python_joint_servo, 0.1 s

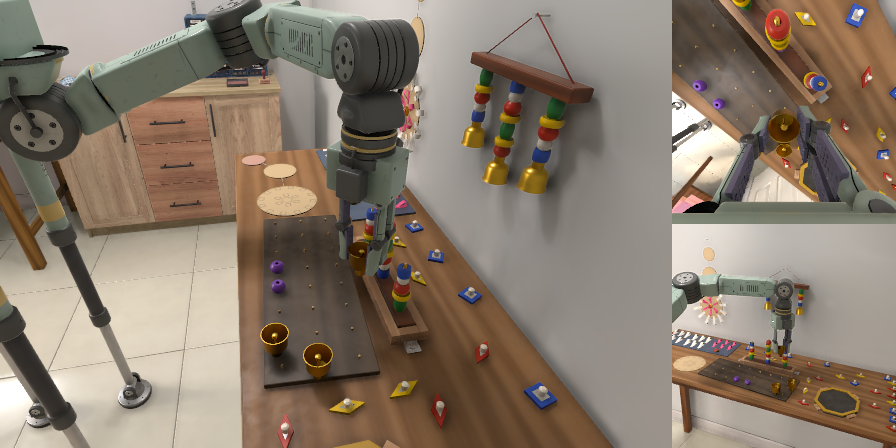R joints -9 111 91 83 69 91 -122, 691 -322 144, 0 0 -100, 73 -68 0, 33. Torso joints 527. Base. Camera 564 -737 468, 18 82 -54, 98 -21 1
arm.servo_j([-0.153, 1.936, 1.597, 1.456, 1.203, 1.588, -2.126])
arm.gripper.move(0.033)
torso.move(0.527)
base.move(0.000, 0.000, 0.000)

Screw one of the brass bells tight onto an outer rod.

arm.servo_j([-0.141, 1.938, 1.592, 1.406, 1.211, 1.606, -2.581])
arm.gripper.move(0.028)
torso.move(0.525)
